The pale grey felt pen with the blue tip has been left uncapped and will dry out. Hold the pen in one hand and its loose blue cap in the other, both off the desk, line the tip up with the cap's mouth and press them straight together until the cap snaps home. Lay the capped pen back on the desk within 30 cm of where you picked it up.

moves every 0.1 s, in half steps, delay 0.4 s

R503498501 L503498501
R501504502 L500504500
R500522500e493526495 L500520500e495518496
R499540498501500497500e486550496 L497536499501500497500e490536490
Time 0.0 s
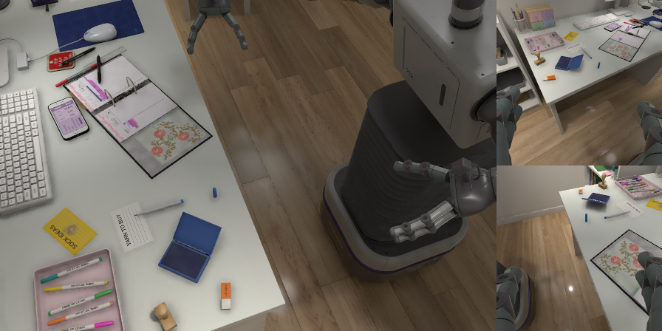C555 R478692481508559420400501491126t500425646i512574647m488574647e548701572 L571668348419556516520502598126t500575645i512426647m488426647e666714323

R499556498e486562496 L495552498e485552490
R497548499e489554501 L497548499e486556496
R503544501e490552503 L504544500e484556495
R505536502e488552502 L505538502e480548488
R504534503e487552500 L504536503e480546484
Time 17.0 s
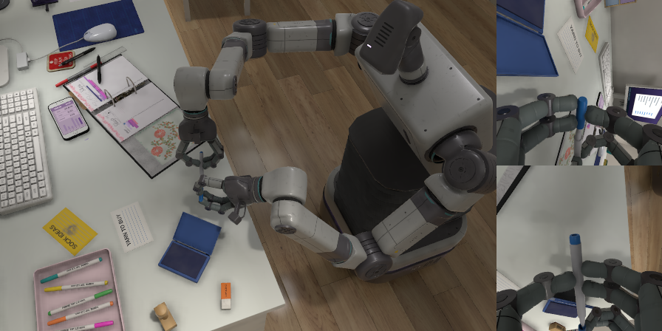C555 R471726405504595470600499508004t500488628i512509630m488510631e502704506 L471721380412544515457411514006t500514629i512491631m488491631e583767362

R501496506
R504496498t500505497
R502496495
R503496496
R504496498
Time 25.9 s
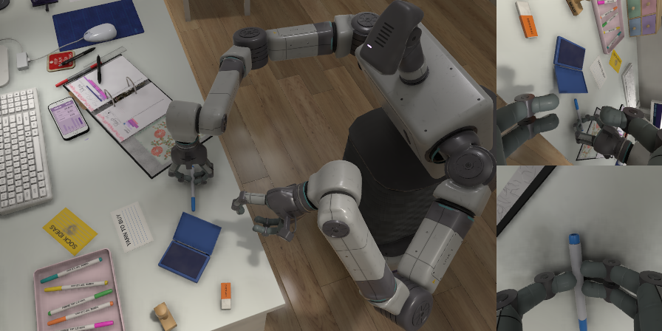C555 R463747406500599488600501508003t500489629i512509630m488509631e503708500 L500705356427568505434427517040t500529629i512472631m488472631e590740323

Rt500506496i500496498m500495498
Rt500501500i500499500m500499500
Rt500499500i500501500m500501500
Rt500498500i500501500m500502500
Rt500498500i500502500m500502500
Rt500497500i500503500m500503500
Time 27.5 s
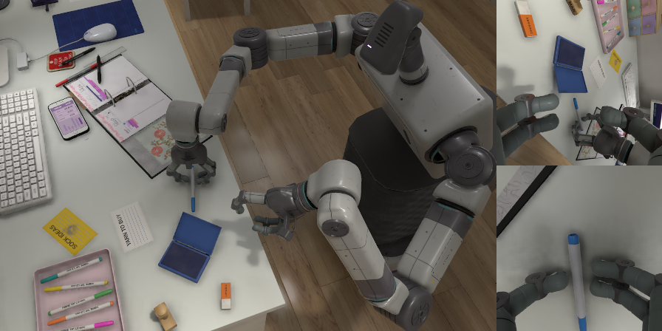C555 R463746406501599488600500508023t500480629i512522630m488518630e503708500 L500705356427568505434427517040t500529629i512472631m488472631e590740323

R530456525488504527500
R533464527486504528500 L500496504
R532472526488502525500
R529474523489502522500 L501496502
R528476521492502518500
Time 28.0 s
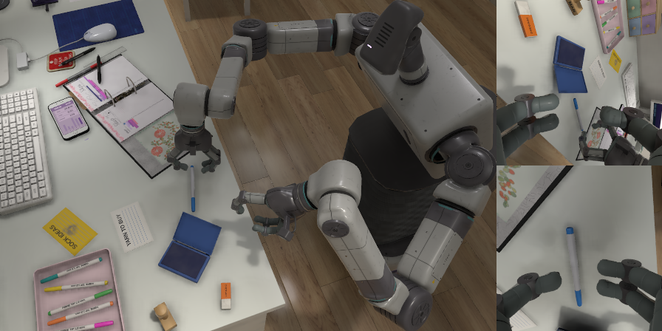C555 R465734408493598484599509506035t500473629i512526631m488525631e502703505 L500705356427568505434427517040t500529629i512472631m488472631e590739323

R523480517493502513500
R516486512
R507492505499500503500
R503496501
hold
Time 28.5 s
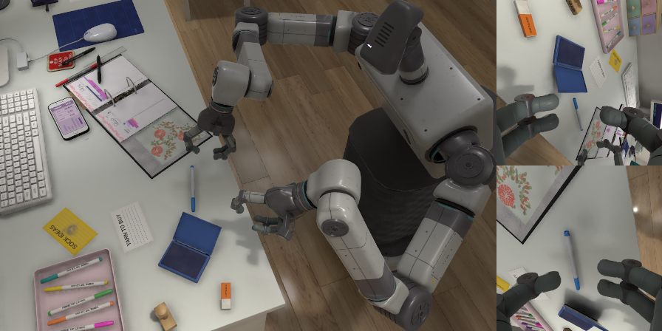C555 R473726415469592474595532502036t500473630i512526631m488526631e503704520 L500705357427568505434427517040t500529629i512472631m488472631e590739324

hold
hold
hold
hold
hold
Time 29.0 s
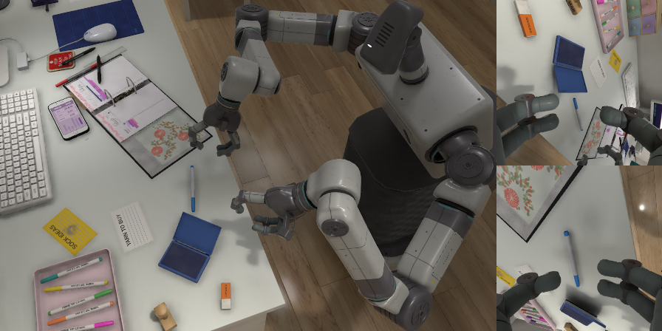C555 R475725416466590473594535501036t500473630i512526631m488526631e503704522 L500705357427568505434427517040t500529629i512472631m488472631e590739324

hold
hold
hold
hold
hold
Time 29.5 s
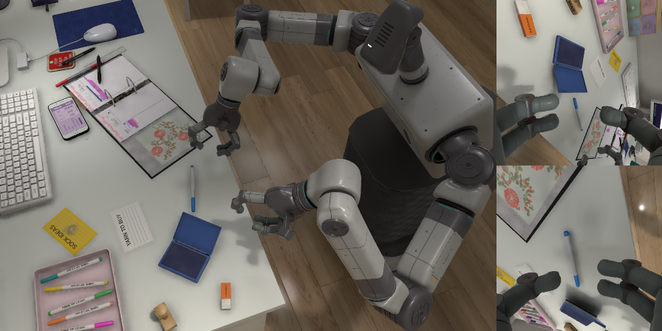C555 R475725416467590473594535501036t500473630i512526631m488526631e503704522 L500705357427568505434427517040t500529629i512472631m488472631e590739324

done
